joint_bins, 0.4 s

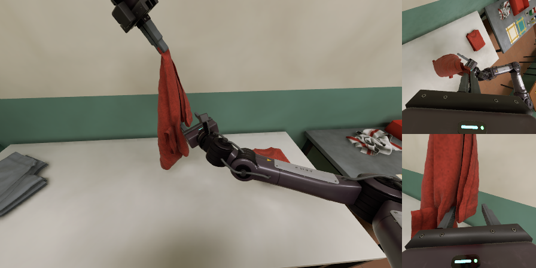R joints 70 32 -86 106 14 -40 53, 627 74 330, 85 52 -6, 51 -82 27, 60. L joints 147 13 -146 50 -43 90 128, 601 134 580, 8 -53 -85, -50 -75 42, 3. Torso joints 738. Base. Head 3 39. Camera 142 5 660, 77 4 -63, 5 -100 0

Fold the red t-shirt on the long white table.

129 128 131 129 124 126 130 140 128 128 128 128 128 128 128 0 128 128 128 128 128 128
